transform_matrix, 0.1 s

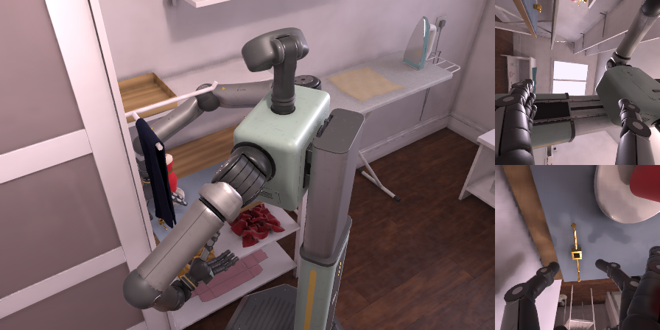R 531 57 802, -15 9 -99, -55 -83 0, 56, tips 0 -38 145, 23 102 130, 0 36 146, -23 102 129. L 195 140 865, -32 -90 30, 19 25 95, 126, tips 0 76 145, 23 -74 147, 0 -74 147, -23 -74 147. Base. Camera -319 948 2004, 35 -69 -63, -90 -44 -2
right matrix: 0.822 -0.551 -0.146 0.531 -0.544 -0.834 0.091 0.057 -0.172 0.004 -0.985 0.802; gripper: 0.056; thumb: 0.000 -0.038 0.145; index: 0.023 0.102 0.130; middle: 0.000 0.036 0.146; ring: -0.023 0.102 0.129
left matrix: 0.928 0.185 -0.323 0.195 -0.363 0.255 -0.896 0.140 -0.084 0.949 0.304 0.865; gripper: 0.126; thumb: 0.000 0.076 0.145; index: 0.023 -0.074 0.147; middle: 0.000 -0.074 0.147; ring: -0.023 -0.074 0.147
base: 0.000 0.000 0.000

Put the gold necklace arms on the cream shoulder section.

right matrix: 0.821 -0.552 -0.145 0.528 -0.544 -0.834 0.090 0.058 -0.171 0.005 -0.985 0.787; gripper: 0.041; thumb: 0.000 -0.031 0.145; index: 0.023 0.101 0.130; middle: 0.000 0.030 0.146; ring: -0.023 0.102 0.130
left matrix: 0.928 0.184 -0.323 0.195 -0.363 0.255 -0.896 0.140 -0.082 0.949 0.303 0.865
